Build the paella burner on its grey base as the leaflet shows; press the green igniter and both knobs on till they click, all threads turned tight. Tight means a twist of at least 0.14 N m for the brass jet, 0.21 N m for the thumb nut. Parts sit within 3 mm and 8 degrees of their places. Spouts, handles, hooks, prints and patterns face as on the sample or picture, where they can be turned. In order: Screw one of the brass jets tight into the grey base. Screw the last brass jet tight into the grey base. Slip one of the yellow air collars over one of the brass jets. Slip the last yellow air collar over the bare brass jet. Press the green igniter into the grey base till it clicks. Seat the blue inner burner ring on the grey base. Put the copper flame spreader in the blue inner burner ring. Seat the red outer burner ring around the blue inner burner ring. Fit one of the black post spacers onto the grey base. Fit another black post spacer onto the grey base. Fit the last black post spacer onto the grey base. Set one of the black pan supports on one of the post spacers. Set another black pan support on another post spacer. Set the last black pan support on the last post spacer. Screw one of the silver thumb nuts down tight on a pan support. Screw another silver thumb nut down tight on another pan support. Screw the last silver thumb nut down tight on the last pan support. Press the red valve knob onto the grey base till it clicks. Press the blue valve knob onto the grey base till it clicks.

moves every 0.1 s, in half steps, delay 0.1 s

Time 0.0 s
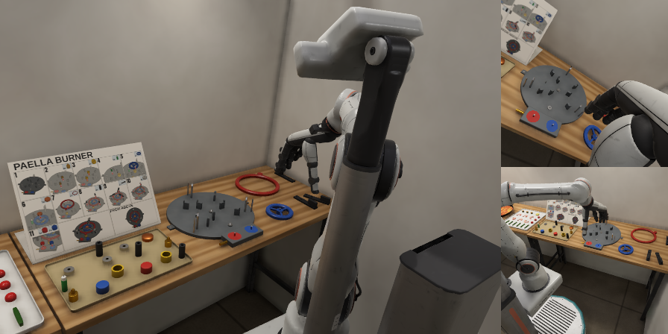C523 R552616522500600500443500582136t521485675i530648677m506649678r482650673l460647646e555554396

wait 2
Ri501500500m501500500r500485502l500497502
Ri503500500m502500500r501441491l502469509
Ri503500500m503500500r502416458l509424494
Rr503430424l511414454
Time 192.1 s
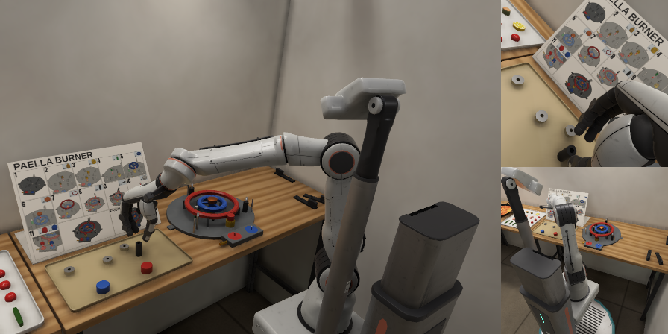C523 R436668501499600500413499550033t521539677i534593678m509593678r486557593l470555585e568580479

R502542502t500503500i500496500m500497500
R502538500t500505500i500494500m500495500
R502524500t500505500i500494500m500495500
Rt500505500i500494500m500495500
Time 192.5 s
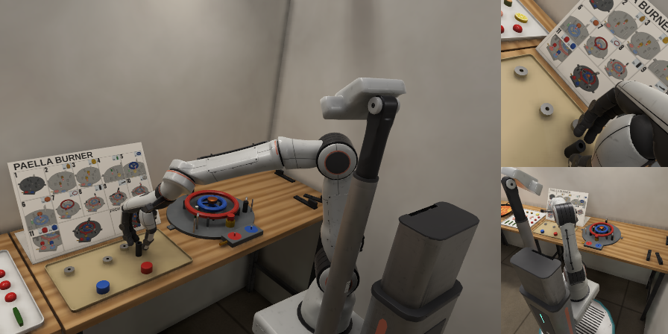C523 R436676501499600500413499550024t521544677i534588678m509589678r486557593l470555585e566580480

Rt500504500i500494500m500495500
R502498502t500504500i500494500m500495500
Rt500504500i500494500m500495500
Rt500505500i500493500m500495500
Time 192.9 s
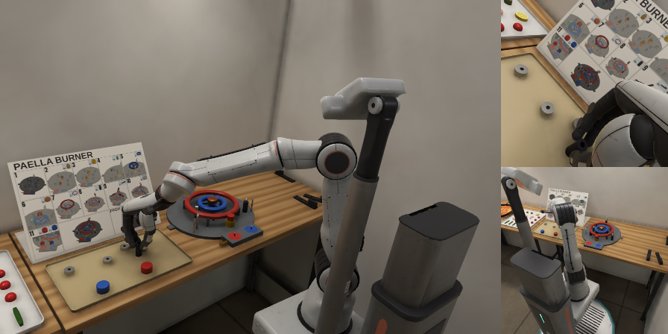C523 R436676502499600500413499550014t522548677i534582679m509584678r486557593l470555585e566580480

R502498500t499500500i500498499m500495500
Rt500502500i499497499m500499500
Rt501509497i499495498m500498498r500500499l501500498
Rt502516495i499492498m500496497r500500496l501501496
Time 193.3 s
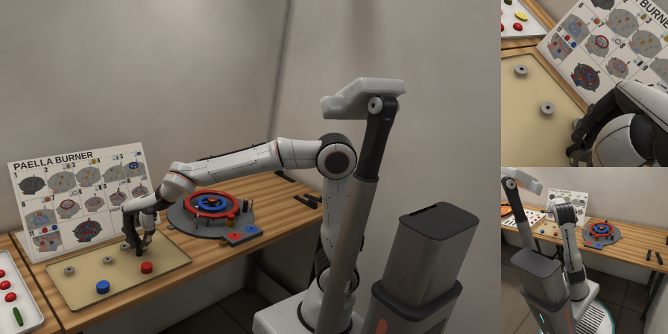C523 R436676501499600500413499550011t521548677i534579678m509580678r486557593l470555585e566580480

Rm500495497
R502496500i498492497m499494497r500500496l501501496
R502488500r500500496l501501496
R502474500r500500496
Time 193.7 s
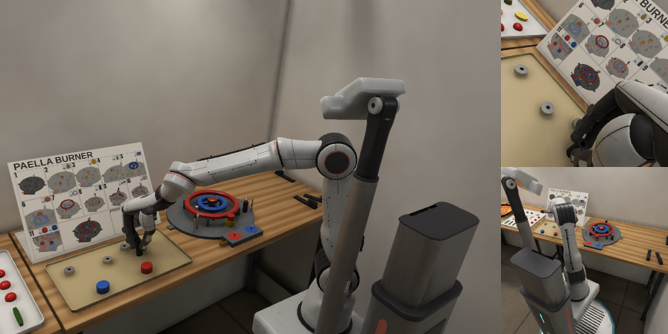C523 R436676501499600500413499550008t521551676i535578679m509581677r486557589l470556580e566580480

R502452502m500494498r500501496l500501497
R504434504i498492497r500501496l500501497
R513424513i498491497r499501496l500501497
R524426524t502514496r499501496l500501497
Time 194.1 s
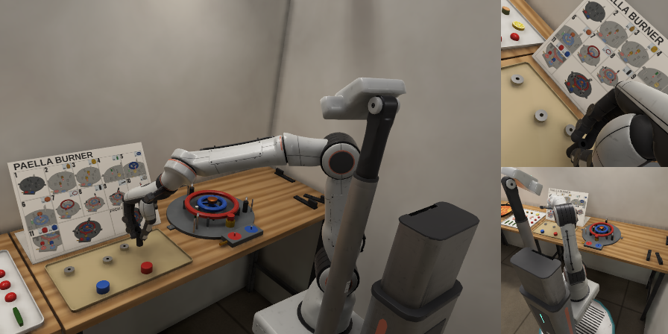C523 R437665502499600500413499550008t521551676i534579678m509580678r486558584l470558576e569580479

R544444544t502515496m500493497l500501497
R560464563500498498500t503517495i497490497m500492497r500502498l500501498
R571484574i497490496
R573494578500498500500i497489496m499492496r500502499
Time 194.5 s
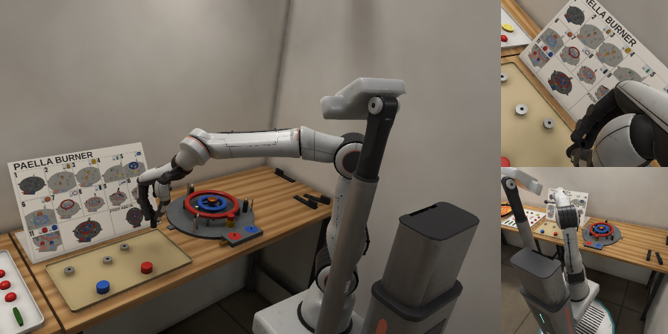C523 R449655515499600500413499549007t521551676i534579679m509580678r486560580l469559572e581578479

R573500576500498500500r499502499
R573500576
R573498578500498498500
R569498574
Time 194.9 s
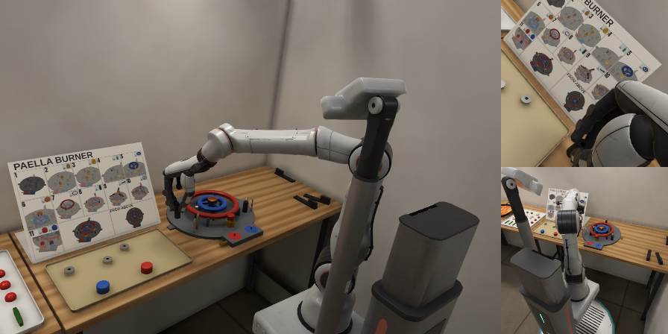C523 R465655531499600500412499548007t521551677i534578679m508580677r485561579l469559572e590578476

R564498566
R555500555
R538504537502500498500
R518508518
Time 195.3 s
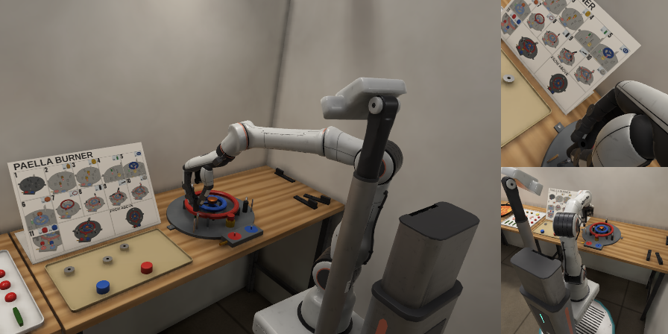C523 R475655542499600500412499548007t521551677i534578679m508580677r485561579l469559572e592579473

R507504507
hold
hold
hold
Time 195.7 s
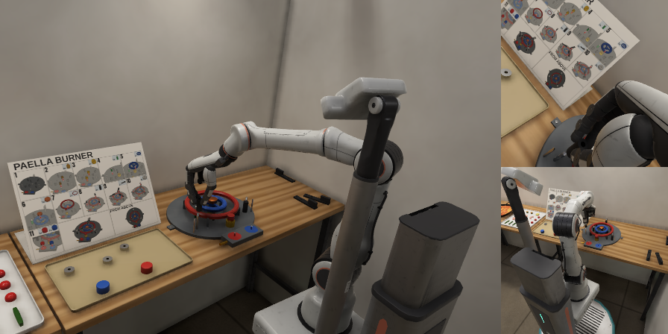C523 R477656544500600500412500547007t521551677i534578679m508580677r485561579l469559572e592579473

R502502500500500502500
R502504502498500504500
R502508502499500506500
R502510502499500506500
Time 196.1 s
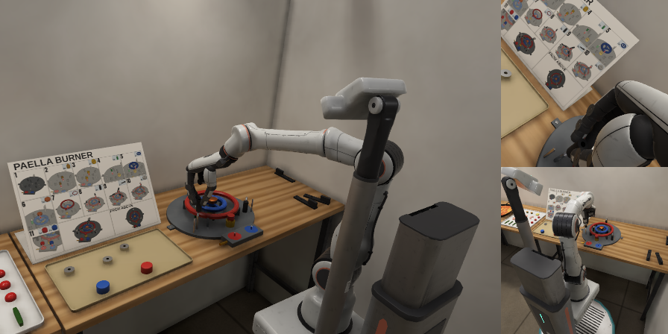C523 R477657544498600500412498547007t521551677i534578679m508580677r485561579l469559572e592579472

R502510500498500504500
R502510500
hold
Rm500494497
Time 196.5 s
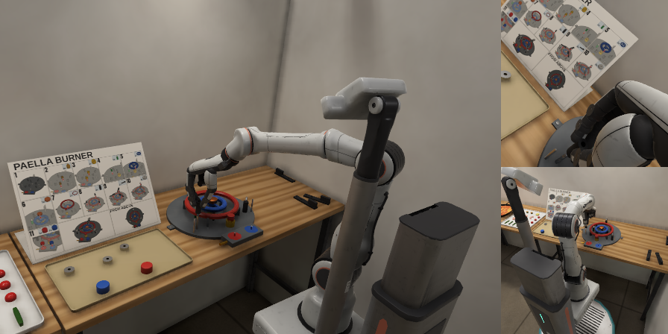C523 R477658544495600499412496547007t521551677i534578678m508579677r485561579l469559572e593579472

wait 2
R502500498
R502494498
R502488500
R502484500
